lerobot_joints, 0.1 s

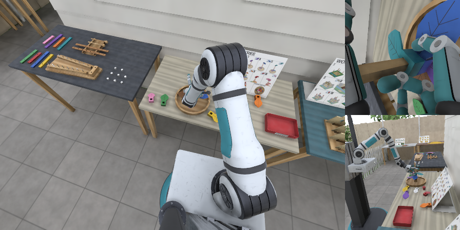R joints -28 51 112 -139 41 23, 668 198 857, 82 -6 -58, -42 62 -66, 93, tips 0 -106 138, 35 -11 147, -12 -17 93, -22 30 147, -97 -32 140. Torso joints 721. Camera 7 203 1649, 47 11 -88, 23 -97 0
{"j1.pos": -27.7, "j2.pos": 51.2, "j3.pos": 112.0, "j4.pos": -139.1, "j5.pos": 41.3, "j6.pos": 22.9, "grip.pos": 59, "thumb_x.pos": 0.0, "thumb_y.pos": -106.3, "thumb_z.pos": 137.8, "index_x.pos": 35.2, "index_y.pos": -11.1, "index_z.pos": 146.9, "middle_x.pos": -12.0, "middle_y.pos": -16.8, "middle_z.pos": 92.8, "ring_x.pos": -21.8, "ring_y.pos": 29.8, "ring_z.pos": 147.2, "little_x.pos": -97.5, "little_y.pos": -31.5, "little_z.pos": 140.2, "t1.pos": 721.1}

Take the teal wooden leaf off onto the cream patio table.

{"j1.pos": -27.7, "j2.pos": 51.1, "j3.pos": 112.1, "j4.pos": -139.2, "j5.pos": 41.4, "j6.pos": 23.0, "grip.pos": 58, "thumb_x.pos": 0.0, "thumb_y.pos": -103.3, "thumb_z.pos": 140.3, "index_x.pos": 30.3, "index_y.pos": -9.5, "index_z.pos": 146.9, "middle_x.pos": -11.9, "middle_y.pos": -16.8, "middle_z.pos": 92.8, "ring_x.pos": -18.7, "ring_y.pos": 25.8, "ring_z.pos": 147.2, "little_x.pos": -97.4, "little_y.pos": -31.5, "little_z.pos": 140.3, "t1.pos": 721.1}
